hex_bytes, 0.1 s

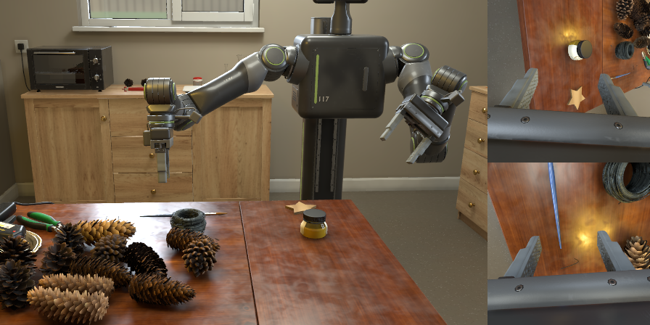R -197 386 1194, 3 98 -17, 6 -18 -98, 70. L 370 297 1150, -62 70 -35, -76 -64 8, 75. Camera 498, 0 28 96, 100 -1 0

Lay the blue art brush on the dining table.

done
